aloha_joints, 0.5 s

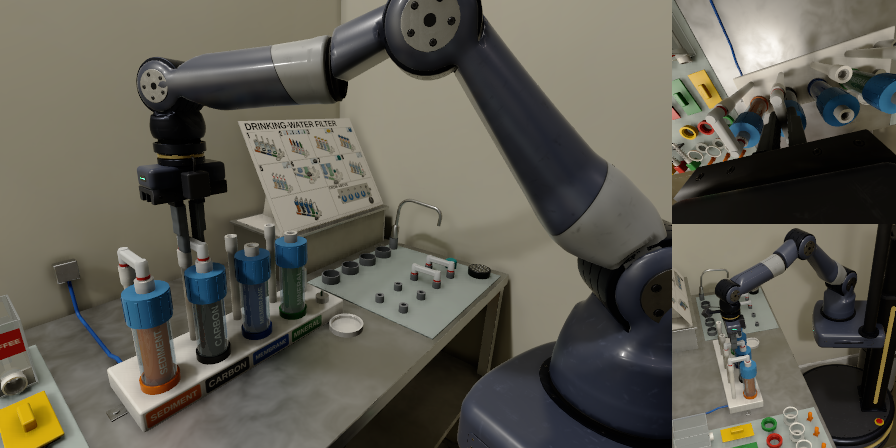R joints -45 50 44 0 85 27, 483 420 217, 0 0 -100, 30 -95 0, 13. Torso joints 452. Base. Camera -82 498 418, 82 -49 -31, -51 -86 1
[-0.780, 0.877, 0.775, 0.001, 1.484, 0.477, 0.11, 0.452, 0.000, 0.000, 0.000]

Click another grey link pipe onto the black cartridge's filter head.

[-0.780, 0.879, 0.774, 0.001, 1.483, 0.477, 0.26, 0.453, 0.000, 0.000, 0.000]
